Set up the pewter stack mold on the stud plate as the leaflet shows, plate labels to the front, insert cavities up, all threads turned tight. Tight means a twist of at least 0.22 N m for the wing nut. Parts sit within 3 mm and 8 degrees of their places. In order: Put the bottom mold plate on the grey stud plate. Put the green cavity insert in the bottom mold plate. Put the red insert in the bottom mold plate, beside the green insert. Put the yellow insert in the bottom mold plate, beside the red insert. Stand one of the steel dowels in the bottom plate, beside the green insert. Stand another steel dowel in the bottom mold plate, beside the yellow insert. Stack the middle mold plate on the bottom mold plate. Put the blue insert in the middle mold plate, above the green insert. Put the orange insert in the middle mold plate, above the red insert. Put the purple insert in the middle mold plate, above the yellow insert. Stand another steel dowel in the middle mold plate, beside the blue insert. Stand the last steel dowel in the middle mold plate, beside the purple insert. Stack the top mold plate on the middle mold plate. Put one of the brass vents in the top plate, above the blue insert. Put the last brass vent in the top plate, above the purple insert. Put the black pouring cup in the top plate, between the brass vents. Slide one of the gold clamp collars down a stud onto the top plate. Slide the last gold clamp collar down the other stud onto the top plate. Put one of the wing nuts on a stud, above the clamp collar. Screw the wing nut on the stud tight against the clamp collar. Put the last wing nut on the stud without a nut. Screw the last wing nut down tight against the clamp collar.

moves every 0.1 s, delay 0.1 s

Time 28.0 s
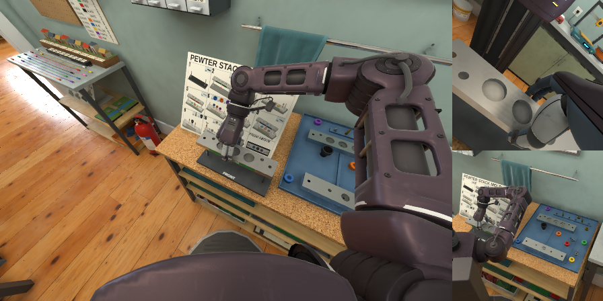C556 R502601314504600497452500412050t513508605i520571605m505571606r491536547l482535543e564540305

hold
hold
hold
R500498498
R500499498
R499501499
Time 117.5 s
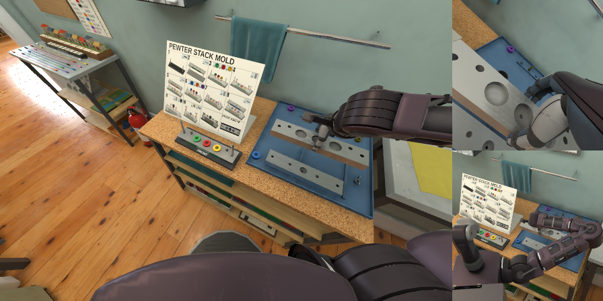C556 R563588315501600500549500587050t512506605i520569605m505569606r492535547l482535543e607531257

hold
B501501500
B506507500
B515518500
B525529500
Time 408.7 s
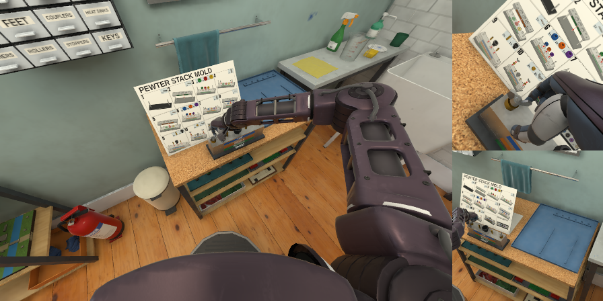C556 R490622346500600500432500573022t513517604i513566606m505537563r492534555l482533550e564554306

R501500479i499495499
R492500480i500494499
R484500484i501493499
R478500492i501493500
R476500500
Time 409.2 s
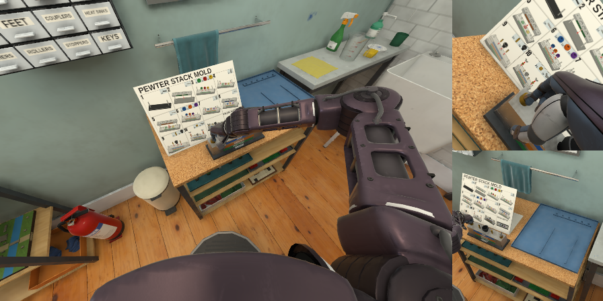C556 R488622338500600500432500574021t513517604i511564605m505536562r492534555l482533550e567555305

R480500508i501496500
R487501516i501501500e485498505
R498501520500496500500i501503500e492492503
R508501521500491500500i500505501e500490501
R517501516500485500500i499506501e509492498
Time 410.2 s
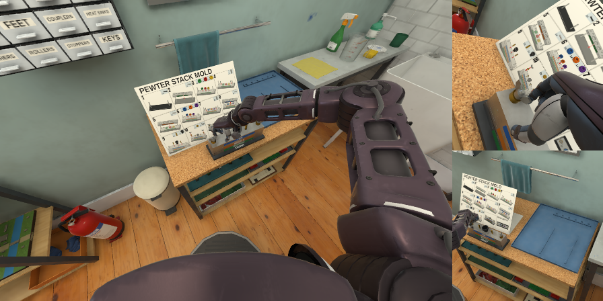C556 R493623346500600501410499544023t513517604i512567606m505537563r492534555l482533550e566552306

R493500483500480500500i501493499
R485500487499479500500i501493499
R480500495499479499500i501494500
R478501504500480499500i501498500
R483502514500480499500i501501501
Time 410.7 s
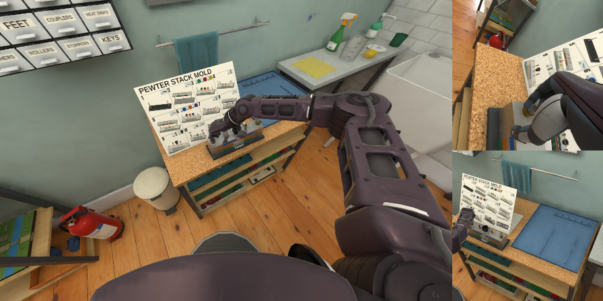C556 R488622342500600501401500511017t513517604i512557604m505536562r492534555l482533550e565558306

R491502520500480500500i500504501
R497501516500485500500i500505501
Ri499505500
Ri499504500
Ri498503500
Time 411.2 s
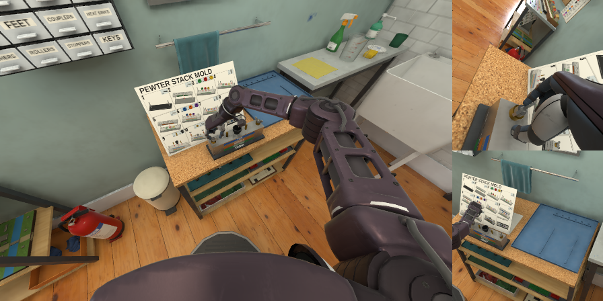C556 R485623348499600500401499486019t513517604i514561605m505537563r492534555l482533550e554565309

hold
Rt500505500
R497499500
R495499498i499500500
R494499497t500504500
R495499496
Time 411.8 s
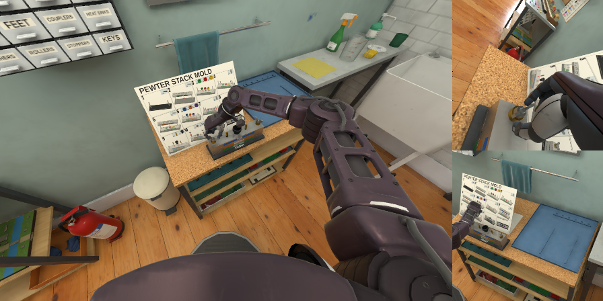C556 R484623347500600500401500487016t513521604i513563605m505537563r492534555l482533550e554565309

Ri500496500
Rt500499500i500498500
R499499499t500501500i500494500
Ri500494500
Ri500494500
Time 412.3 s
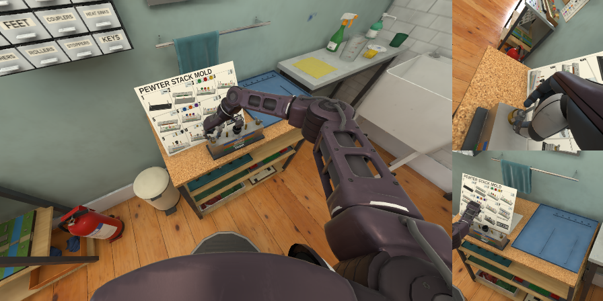C556 R483623347500600500401500487011t513524604i513559606m505537562r492534555l482533550e554565309

Rt500502499i501496499
Rt500507498i501493498m500500498r500500499l500500499
R499499499500505500500t500505499i500495499m500500497r500500497l500500498
R499499498500513500500
R500499498500519500500m500500497l501500498e512487499
R500499499500521500500r500500498l501500498
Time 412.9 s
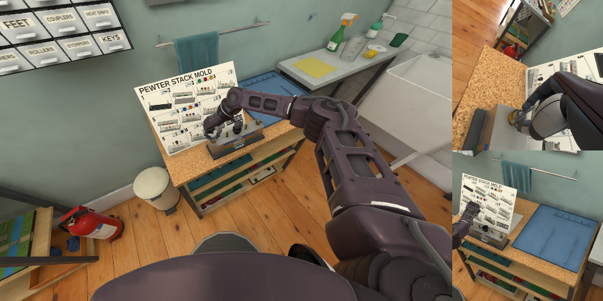C556 R483623346500600500400500495005t511527604i513553605m505537560r492534553l482533548e555564308

R499499499500520500500m500500498
R499499500500520500500r500501499l500501499
R499499499500521500500
R499499499500521500500e497475501
R499499499500520500500t503502500i500498499
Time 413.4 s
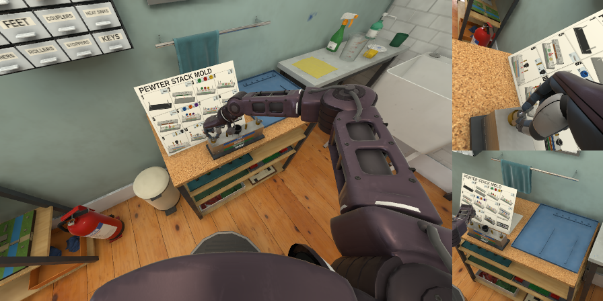C556 R483622347500600500405500531005t510527604i513553605m505537557r492534551l482534546e558555308

R500499500500520500500t503501500
R500500500500521500500i500499500m500500501r500500501l500499501
R500500499500521500500t504503500i500497500
R500500500500521500500t504505499i500495499r499500500
R500500500500522500500m500500499r499501498l500501499
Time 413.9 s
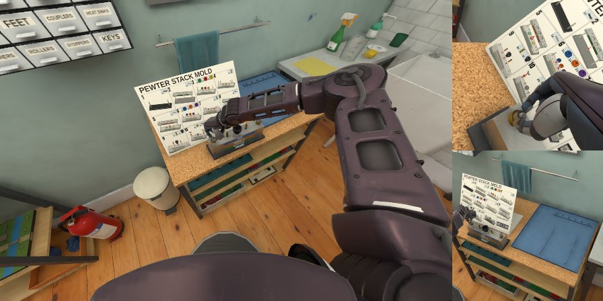C556 R483622346500600500421500562006t509527604i514554605m505537558r492534552l482533547e556547309

R500500500500522500500t504503500i499496499
R500500500500521500500t505502500i499497499r500500499
R500500500500521500500t505501500i499498499r500500501e493504502
R500500500500521500500m500500501l501499501
R501499500500521500500t506501500m500500502r500500502
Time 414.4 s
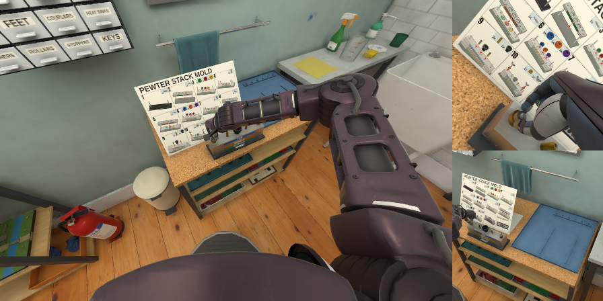C556 R483622347500600500449500586006t507526604i514553605m505537557r491535551l482534546e555551309

R501499499500521499500i498499500l500499501
R501499499500517499500t507502500i499498499l500500501
R501499499500512499500t507503500i499497499
R501499499500509500500t508502500i499498499
R502499499500508500500t507504500i499496499m500500499r500500499l500500499
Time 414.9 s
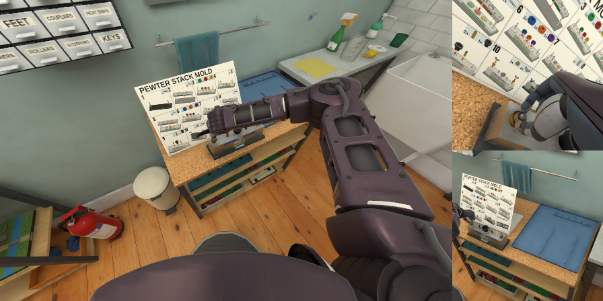C556 R483622346500600500476500597006t506526603i515553605m505537559r491535552l482533548e551553310

R502500499500508499500t508507499i499494498m500500498r500500498
R502500499500508499500t507506499i499493498m500500497l501500498
R502500499500508499500t507504500i498494499r500500498
R502500499500508499500t508502500i498496499m500501498r500501498l500501498
R502500499500508499500t508501500i498497499l500501499e494498501
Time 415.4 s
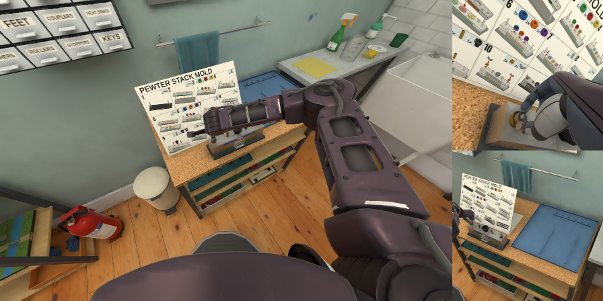C556 R483622347500600500489499599004t504528603i515552605m505537556r491535551l482533546e549554311

R503500499499508499500t509501501i498498499m500500501r500500501
R500499499500498500500m500499502l500499501
Rm500499502r500499502l500499502
Rm500500502
hold
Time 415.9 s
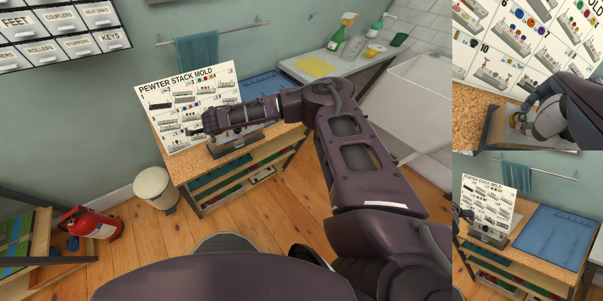C556 R483622347499600501491499600005t503527603i515552605m505536557r492535551l482533546e548554311

hold
R502499498500506499500t510501501i499499500r500500501
R504499497499510499500i498500500m500500501l501500501e494496501
R504499498499509498500t510500501r500500501
Rm500500501r500500501
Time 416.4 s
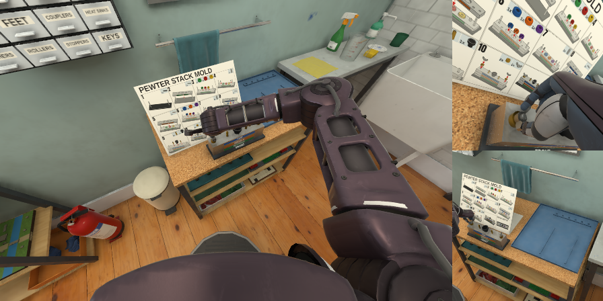C556 R483622346499600500497500600005t503527603i515553606m505537559r492534552l482533547e547553311

R503500498500502499500m500500501l500500501
Rt510499501m500500501r500500501
Rm500500501
R501499499500500500500
hold
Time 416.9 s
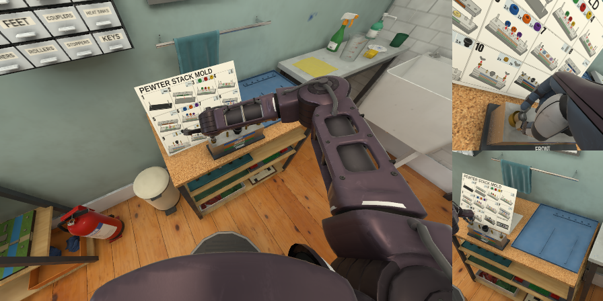C556 R483622346500600500499500600005t503527603i515553606m505537560r492534554l482533548e547553311

hold
hold
R503499498500495498500i499500500m500500501l500500501
R504499498500487498500t510497501i499502500r500499501
R504499498500482499500t509495501i499505500m500500501r500500501
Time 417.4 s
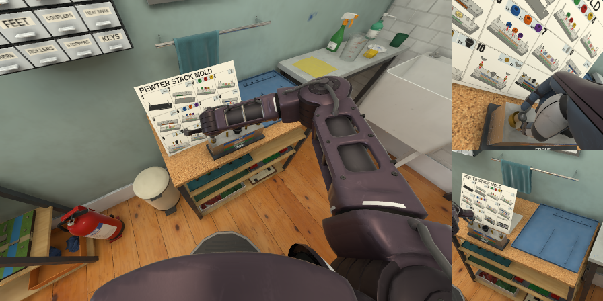C556 R483622346500600500495500600005t504527603i515553606m505537561r492534554l482533549e547553311

R503499499500481500500t506494501i498505500m500500501r500500501
R502498499500481500500t505494501i498505500r500500501l501500501
R501498499500481500500t505495501i498504500
R501498500500480500500i497503500e508491498
R500498500500481500500t501499500
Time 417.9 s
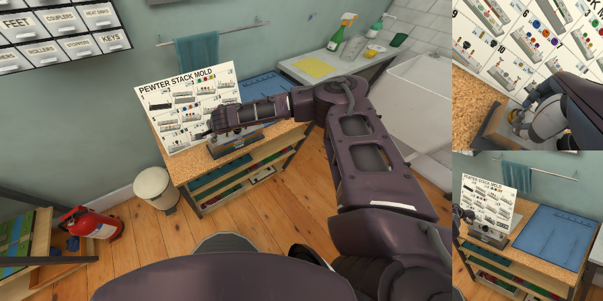C556 R484622346500600500463500593015t513520605i514558606m505537562r492534555l482533550e554552310

R499498499500488500500t499501500
R499498499500495500500
R499499499i499500499
hold
Ri500499500
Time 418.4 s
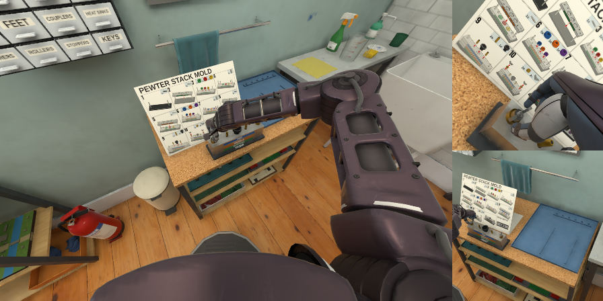C556 R484621346500600500447500585016t513520605i512560605m505537562r492534555l482533550e556549309

hold
R500498499i501499500
R503490499
R508482499
R521476501500501500500i500499500
R535474502500502500500
R545476503500503500500e536481483
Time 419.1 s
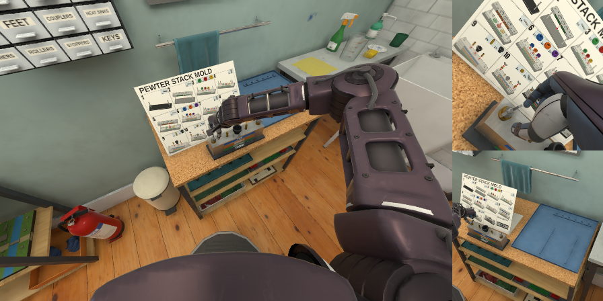C556 R488615347500600500447500585016t513520605i513559605m505537562r492534555l482533550e561545307

R549479503t500494500i500506500e539484479
R551482503500503499500t500482500i500518500e538487477
R550484503t500479500i500520500e535490476
R545487503500503500500e532493476
R539490502e526497479
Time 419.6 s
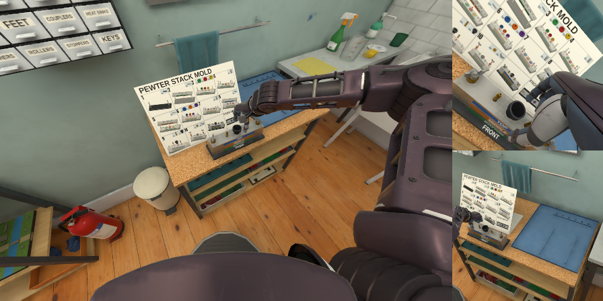C556 R513605349500600500451500587038t513505605i513575606m505537562r492534555l482533550e580538296

R528494501e517498485
R519496501500501499500
R508498500
R502499500
hold
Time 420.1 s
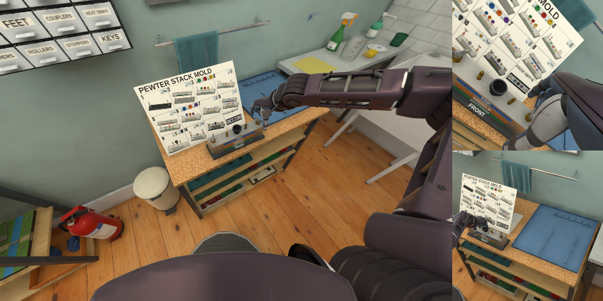C556 R527602350500600500453500588048t513497605i513580605m505537562r492534555l482533550e588536289

hold
R499499499
hold
hold
hold
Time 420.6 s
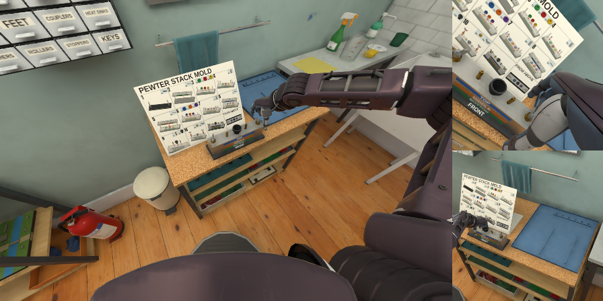C556 R527602350500600500453500588048t513497605i513580605m505537562r492534555l482533550e588536289

hold
hold
hold
hold
hold
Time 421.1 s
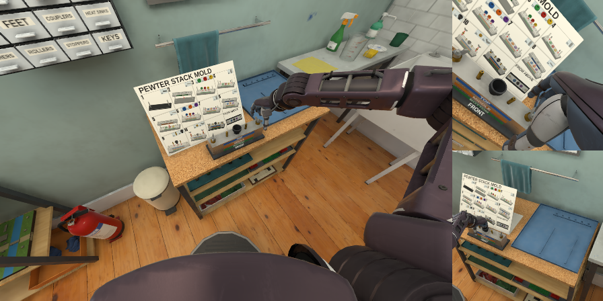C556 R527601350500600500453500588048t513497605i513580605m505537562r492534555l482533550e588536289

done
